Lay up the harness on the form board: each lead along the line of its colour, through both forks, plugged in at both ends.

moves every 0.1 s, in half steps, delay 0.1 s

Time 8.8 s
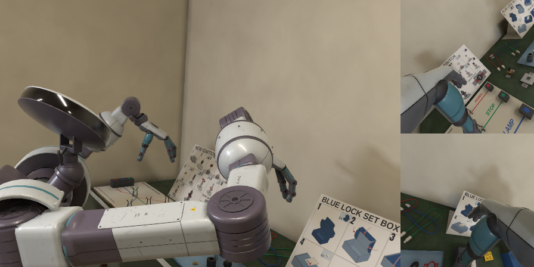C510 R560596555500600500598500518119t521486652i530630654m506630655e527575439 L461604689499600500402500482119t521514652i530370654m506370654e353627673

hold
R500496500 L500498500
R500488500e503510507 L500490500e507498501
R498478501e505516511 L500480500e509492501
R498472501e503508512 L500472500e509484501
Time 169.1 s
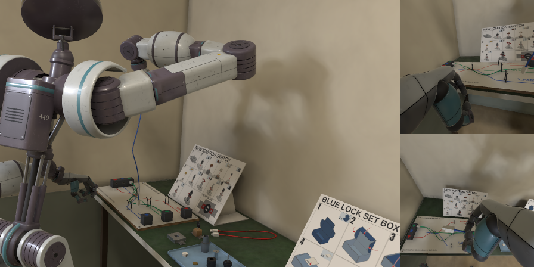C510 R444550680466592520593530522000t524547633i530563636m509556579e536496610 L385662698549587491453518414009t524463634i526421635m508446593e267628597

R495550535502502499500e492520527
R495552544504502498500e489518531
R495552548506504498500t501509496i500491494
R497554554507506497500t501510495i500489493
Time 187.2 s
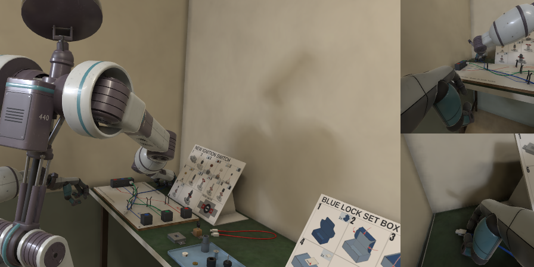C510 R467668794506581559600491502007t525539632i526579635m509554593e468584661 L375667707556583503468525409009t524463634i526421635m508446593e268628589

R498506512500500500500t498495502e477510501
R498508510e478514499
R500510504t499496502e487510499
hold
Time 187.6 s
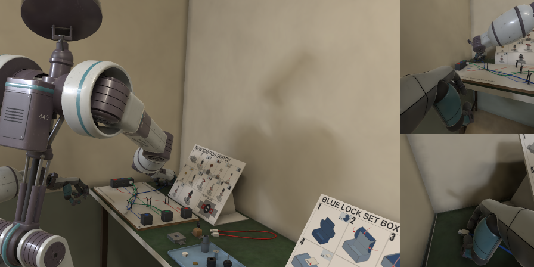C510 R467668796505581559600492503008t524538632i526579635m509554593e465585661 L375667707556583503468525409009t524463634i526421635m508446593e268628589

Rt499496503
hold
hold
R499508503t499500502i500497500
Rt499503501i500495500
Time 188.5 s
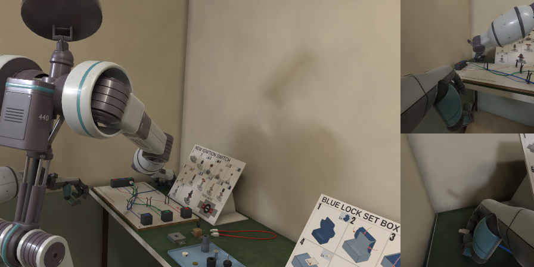C510 R466668796505581559600492503002t525541633i527573636m509554593e465587661 L375667707556583503468525409009t524463634i526421635m508446593e268628589

Rt500502499i501496497m500500497
Rt500505498i501493496m500499496
Rt500506498m500499496
Rm500500496
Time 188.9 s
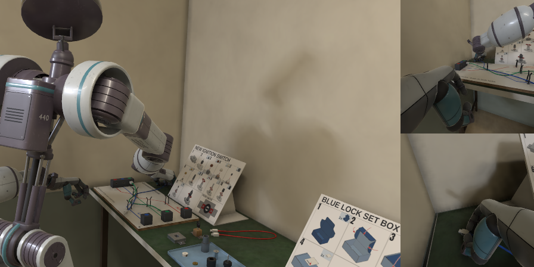C510 R466668796505581559600491503001t525541632i527571635m509553589e464587661 L375667707556583503468525409009t524463634i526421635m508446593e268628589

Rt500506498m500500496
Rm500500496
hold
Rt500504499i501497498m500500501
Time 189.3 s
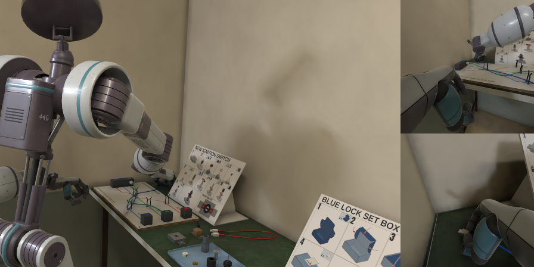C510 R466668796505580559600491503001t525541632i527571635m509553585e464587661 L375667707556583503468525409009t524463634i526421635m508446593e268628589

R503504501t499500501i499503500m500500505
Rt499497501i499507500m500501508
Rt499496501i499507500
R502504499500504500500t499496501i499505500
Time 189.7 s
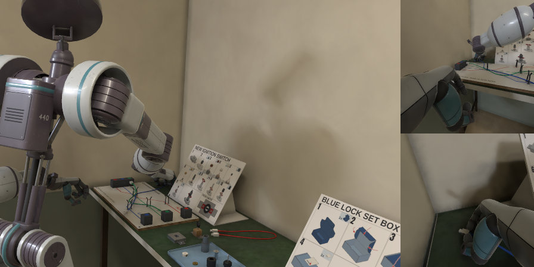C510 R467668796506581559600491502004t525541632i526576635m509554591e464586661 L375667707556583503468525409009t524463634i526421635m508446593e268628589

R499504498500508500500t499496501i500502500
R497504499500510500500
R496504500500512500500t499497502
R498504501499512498500t499497502
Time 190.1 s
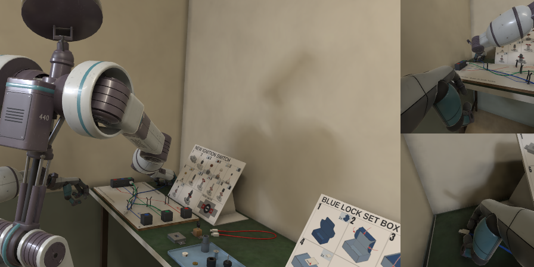C510 R467668796509580559600492496008t524538632i526579635m509554593e460586662 L375667707556583503468525409009t524463634i526421635m508446593e268628589

R496504502499512498500
R496506502500512500500t499497502
R496508500500512500500
R497508499499510498500
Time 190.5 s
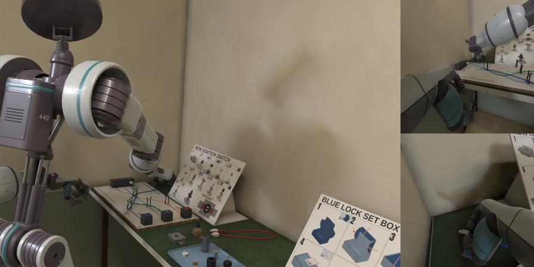C510 R466668796514580558599492487009t524538633i526579635m509554593e451586664 L375667707556583503468525409009t524463634i526421635m508446593e268628589

R497508499499508498500
R500508500499506498500
Rt498497502
hold
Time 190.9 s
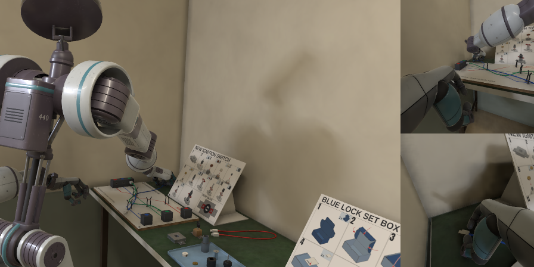C510 R466668796516580557598492484008t525538633i526579635m509554593e445585665 L375667707556583503468525409009t524463634i526421635m508446593e268628589

hold
R501508502500502500500t498496503
R499508503500504500500
R499508503499506498500
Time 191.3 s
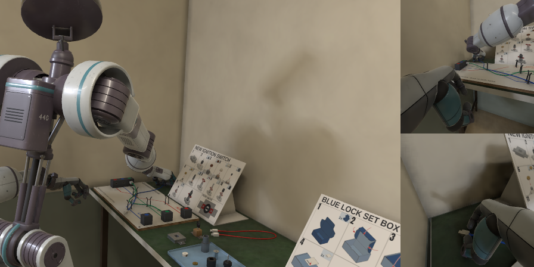C510 R466668797517580557598492482008t524538633i526579635m509554593e443585665 L375667707556583503468525409009t524463634i526421635m508446593e268628589

R498506501499506498500e418488507
hold
hold
hold
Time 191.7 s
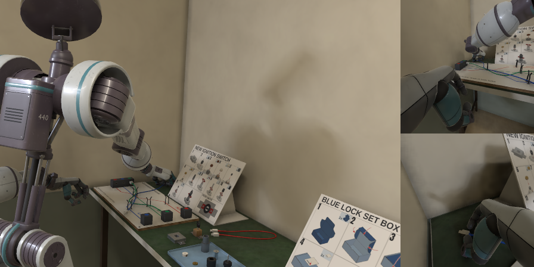C510 R466668797518581556598492480008t524539633i526579635m509554593e433583667 L375667707556583503468525409009t524463634i526421635m508446593e268628589

Rt499498502i500499501
Rt500503500i500496500
Rt500504500i500495500e508504499
Ri501495500
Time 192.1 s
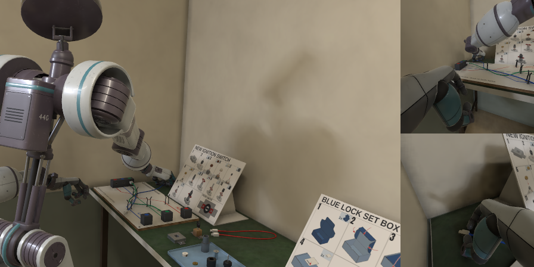C510 R466668797518580557598492480003t525541633i527575635m509554593e434583667 L375667707556583503468525409009t524463634i526421635m508446593e268628589

Rt499502500i500495500
Rt499497500i500499500
Rt499501499i500497498m500500499
R501504497t500505498i501495497m500500496
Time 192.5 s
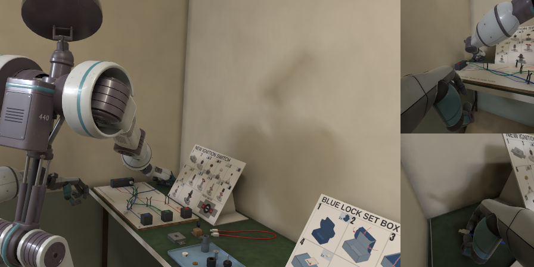C510 R466668797518580556598491480002t525541632i527573635m509554592e434583667 L375667707556583503468525409009t524463634i526421635m508446593e268628589

Rt500507498i501493497
Rm500500496
Rm500500496
Rt500507498m500500496
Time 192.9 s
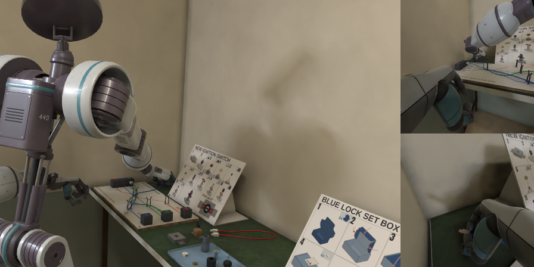C510 R466668797519580556598491480001t525542633i527571635m509555587e435583666 L375667707556583503468525409009t524463634i526421635m508446593e268628589

Ri501494498m500500496
Rm500500496
hold
Ri501494497m500500496
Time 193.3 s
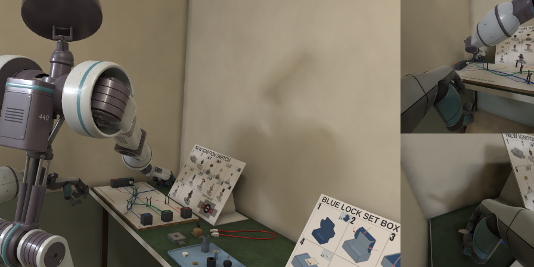C510 R466668797519580556598491480001t525542633i527571635m509555582e435583666 L375667707556583503468525409009t524463634i526421635m508446593e268628589

hold
hold
R500494500t500511495i502490495m500501500
R498482496500498500500t501516492i503486492m500501500
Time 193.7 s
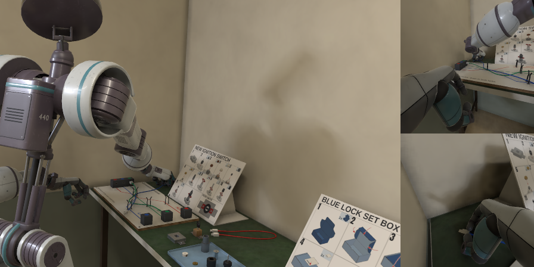C510 R466667797519581556598491480001t524542633i527571635m509555580e437584666 L375667707556583503468525409009t524463634i526421635m508446593e268628589

R499474492500494500500i503485492
R499472487500490500500t503517492i503484491m500500499
R493472483500486500500
R488474481500484500500
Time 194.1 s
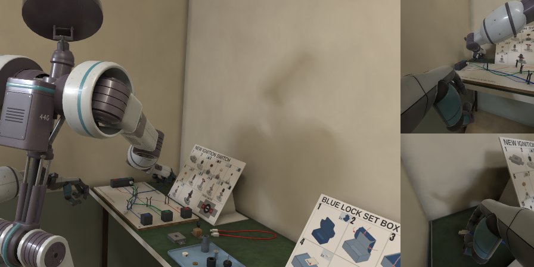C510 R465662794516580557599491486000t523543633i527572635m509555579e459584663 L375667707556583503468525409009t524463634i526421635m508446593e268628589

R483480477499482503500e583510471
R480482474499480503500
R476484469501478502500
R471484469500476500500 L500500500
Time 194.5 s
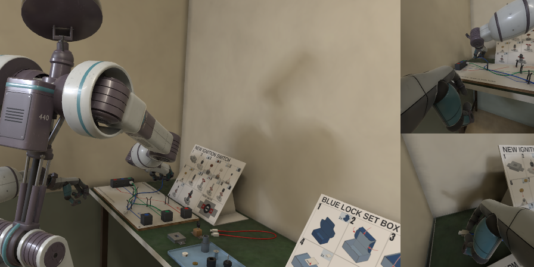C510 R459657787506580559600491502000t523543633i527572636m509555579e476585657 L375667707556583503468525409009t524463634i526421635m508446593e268628589

R468490466500476500500
R464492463501474502500
R461494460501474502500e556496474
R460494458500474500500e551492476
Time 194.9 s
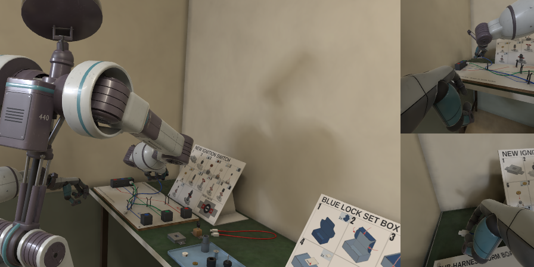C510 R452656780496580559598491518000t523543633i527572636m509555579e488585651 L375667707556583503468525409009t524463634i526421635m508446593e268627589

R458494457498474501500e546494476
R456496454499474503500e543496473
R452498453501474502500e539498474
R451498451501474502500e534498477
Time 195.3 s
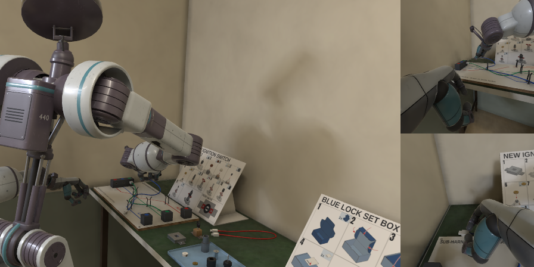C510 R440655769484580557592491539000t523543633i527572636m509555579e497584646 L375667707556583503468525409009t524463634i526421635m508446593e268627589

R453504451498476501500e528500479
R452500455498478501500e522500484
R452506460498482501500e514504487
R453510466501484502500t504515493i502486492e508506492
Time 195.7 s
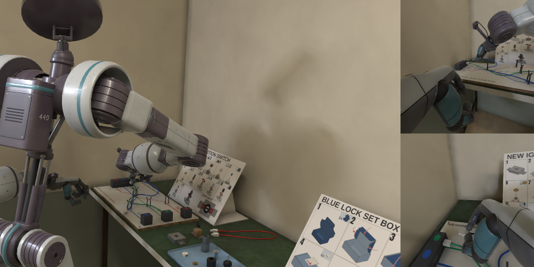C510 R430656760475581554585491552000t523543633i527572636m509555579e501585642 L375667707556583503468525409009t524463634i526421635m508446593e268627589

R456512478501486502500t504513494i502487493m500501499e498506496
R459518485500490500500t504509496i502491495e490510502
R462520499500494500500t503507497i501492496e480512509
R469520509498496501500e474512511
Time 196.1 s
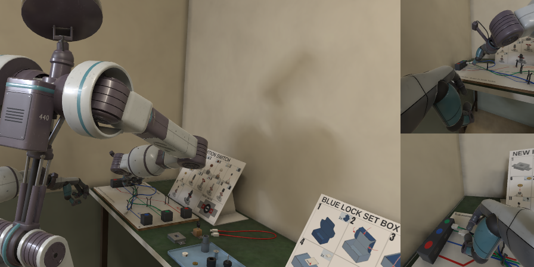C510 R421660758472581552581491557001t524542633i527571635m509556578e499587643 L375667707556583503468525409009t524463634i526421635m508446593e268628589

R476514515e476508510
R484512513e480506509
R490508507e489504505
hold
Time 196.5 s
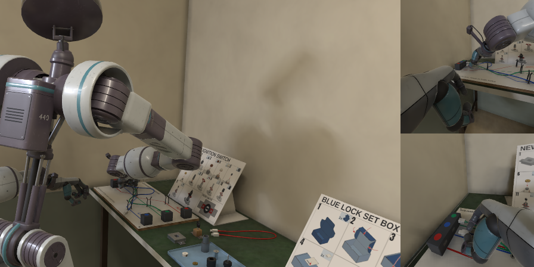C510 R418661760471581552581492558001t524542633i527571635m509556578e495588645 L375667707556583503468525409009t524463634i526421635m508446593e268628589

Rt501508497
hold
hold
R499500503502502499500
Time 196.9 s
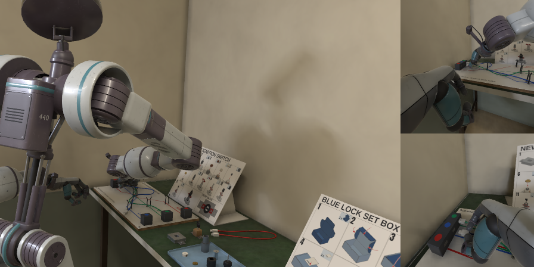C510 R418661760471581552581492558001t524542633i527571635m509556578e495588645 L375667707556583503468525409009t524463634i526421635m508446593e268627589

R495500504502504499500
R493498505500504500500
R492496506500506500500
R492498508
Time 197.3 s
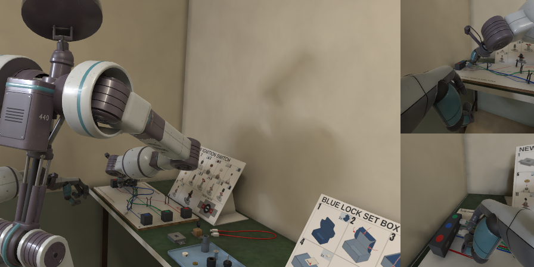C510 R416661761473580553583491555001t524542633i527571635m509556578e492589646 L375667707556583503468525409009t524463634i526421635m508446593e268627589

R492500508500504500500
hold
R498500501
hold
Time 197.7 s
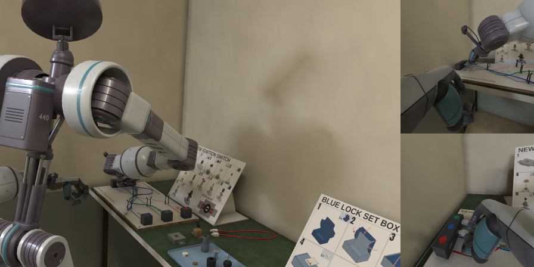C510 R416661762474580554584491554001t524542633i527571635m509556578e491589647 L375667707556583503468525409009t524463634i526421635m508446593e268627589

hold
hold
R496498502500506500500
R493498503500510500500
R491498504500508500500t501509496
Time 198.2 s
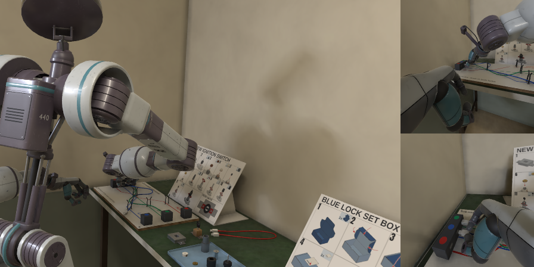C510 R415660763476580555586491551001t524542633i527571635m509556578e489590647 L375667707556583503468525409009t524463634i526421635m508446593e268627589

R496500506t501508497
R499502507497500503500e498494505
R496500506496500506500t502509496i502490495m500500501e500492504
R496500506495500509500t503511495i502489494
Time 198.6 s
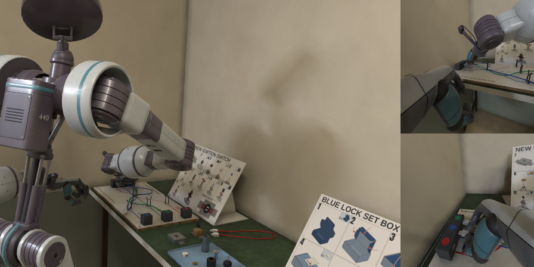C510 R415660763474581553587495549001t522543633i527572636m509556578e488590648 L375667707556583503468525409009t524463634i526421635m508446593e268627589

R496500506493500509500t504513494i503487493
Rt504514494i503486492
R493500505500500500500t504515493i503484491
R493500503507498491500t504516493
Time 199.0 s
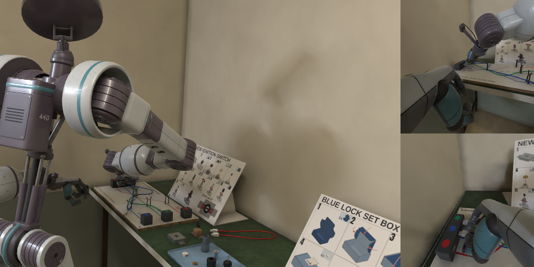C510 R415660764472581552587499549000t522543632i528572636m509556579e488590648 L375667707556583503468525409009t524463634i526421635m508446593e268627589

R491500504510498483500t505516493
R490502502512500482500
R490502502511500484500
Re489498509
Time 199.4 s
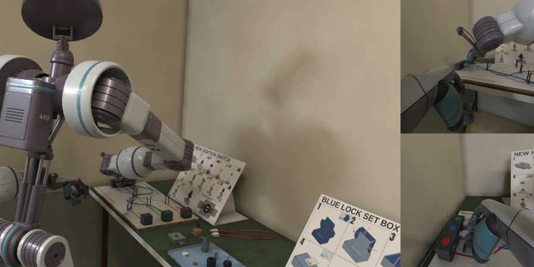C510 R415660764482579558586484549000t522544632i527572636m509556579e486591649 L375667707556583503468525409009t524463634i526421635m508446593e268627589

R493502503500500500500
R493502505494500507500
R495500504492500512500
R493500505493498509500
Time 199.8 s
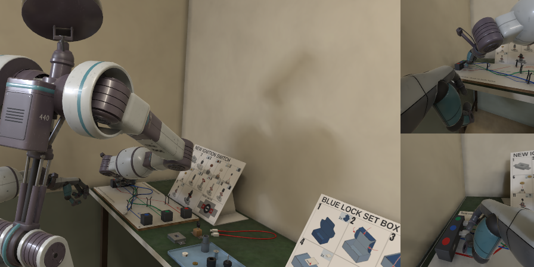C510 R415660764477580556587490549000t522543633i527572636m509556579e487590649 L375667707556583503468525409009t524463634i526421635m508446593e268628589

hold
hold
hold
hold
R493500505496500506500
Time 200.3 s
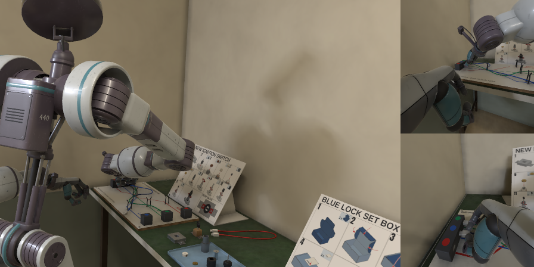C510 R415660764477580555586491549000t522544633i527572636m509556579e487590648 L375667707556583503468525409009t524463634i526421635m508446593e268628589

R495500504492500512500
R495500504490500513500
R493500505492500512500t507516493i503483490
R493500505495500509500e502492504
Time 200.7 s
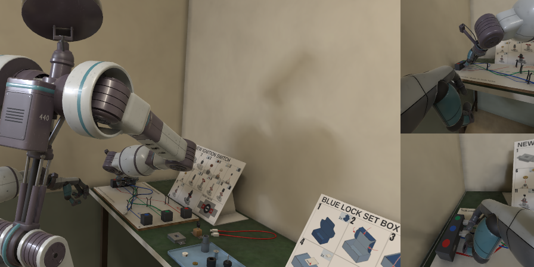C510 R415660764470581551587502549000t522544633i529572636m509556579e489590647 L375667707556583503468525409009t524463634i526421635m508446593e268628589

R493500505499498503500e498492505
R492500506503498492500t503516492i498484491
R489500505508500483500
R488500503512500482500
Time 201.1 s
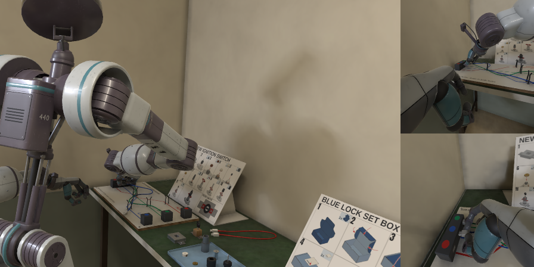C510 R415660764473581552587497549000t522544632i533571636m509556579e488590648 L375667707556583503468525409009t524463634i526421635m508446593e268627589

R490502502514500481500
R490504502512500482500
R491504504510500483500
R493502503e487496510
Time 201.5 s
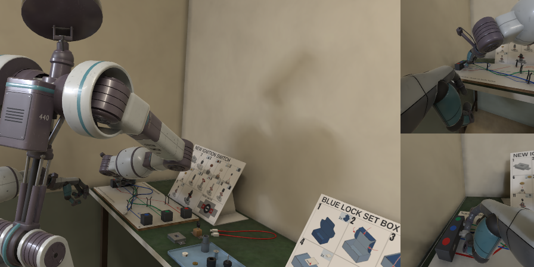C510 R415660764484579559586481548000t522545632i532571636m509556579e485591649 L375667707556583503468525409009t524463634i526421635m508446593e268627589

hold
R495502504496498506500
R495502504492498512500
R495502504490500513500
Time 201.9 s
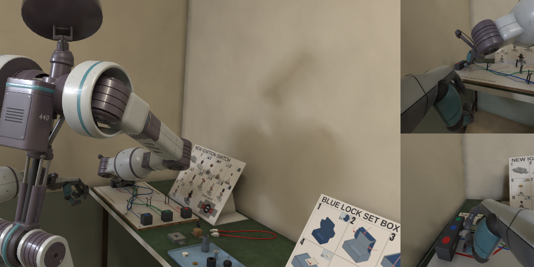C510 R415660764482579559586483549000t522545632i532571636m509556579e486590649 L375667707556583503468525409009t524463634i526421635m508446593e268627589

R493500505492500512500
hold
hold
hold
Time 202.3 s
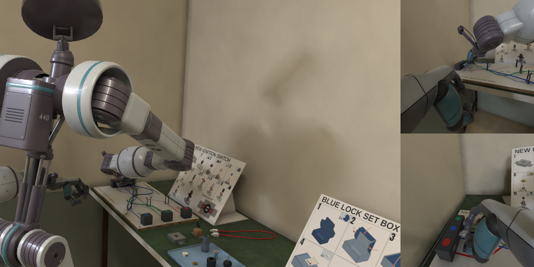C510 R415660764477580555587491549000t521545632i532571636m509556579e487590648 L375667707556583503468525409009t524463634i526421635m508446593e268627589

R497500499
R501502493
R504502489
R508502488t504512494i497487492m500500499
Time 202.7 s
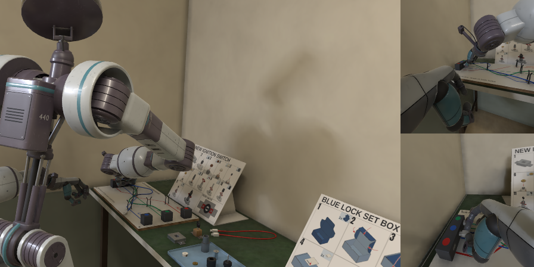C510 R415660763477580555586491550000t522545633i532571636m509556579e488591648 L375667707556583503468525409009t524463634i526421635m508446593e268627589

R508500492498500501500t503508497i496491495
R503500497t504506497i498491495
hold
hold
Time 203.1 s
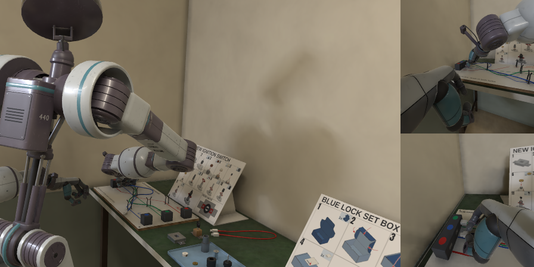C510 R416660762476580555587492549000t522543633i527571637m509556578e489591647 L375667707556583503468525409009t524463634i526421635m508446593e268627589

hold
R500500500502502504500t502509496e501498502
R500498500505504507500
R500498500506506508500
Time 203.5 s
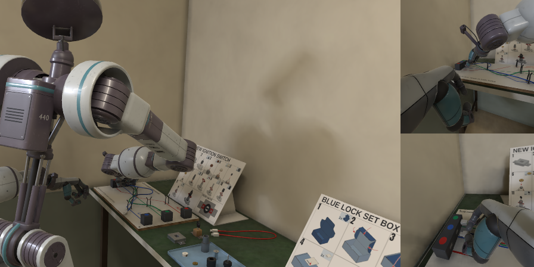C510 R416660762475579556587493548000t522543633i528571636m509556578e490591647 L375667707556583503468525409009t524463634i526421635m508446593e268628589

R500498500506506508500i501490494
R500500500506506508500t502509496
R498500501506506508500
R499498503508506508500
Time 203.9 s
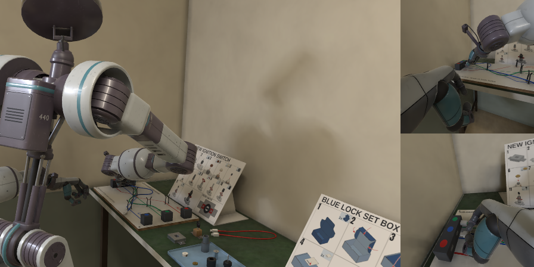C510 R416660762473575561590497544001t521543633i527571636m509556578e489594645 L375667707556583503468525409009t524463634i526421635m508446593e268628589

R499498503508506508500e496524485
R498500501508504508500e493532479
R498502501505504507500t502510496i502489494
R500500500504502505500t502509496i502490494e495518489
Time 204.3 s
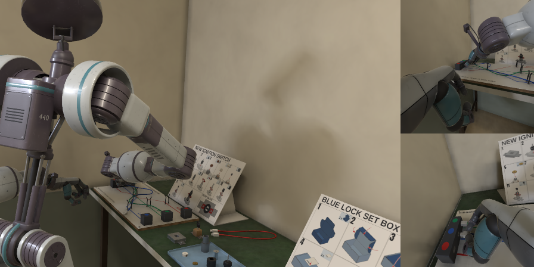C510 R415660762471571565591499541001t521543633i527571636m509556578e488599642 L375667707556583503468525409009t524463634i526421635m508446593e268627589

hold
R500502500
hold
hold
